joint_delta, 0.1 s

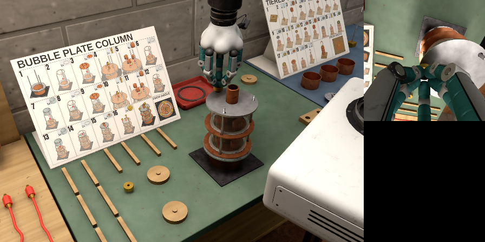R joints 16 17 126 0 37 -141, 460 -111 233, 0 0 -100, -57 82 1, 11, tips 0 -13 147, 12 -4 147, 8 11 146, -8 11 147, -13 -4 146. Torso joints 814. Base. Camera 38 544 679, 51 -62 -60, -77 -64 0

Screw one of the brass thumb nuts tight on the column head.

R499504499498499275499t500501500i500500500m500500500r500500501l500500500
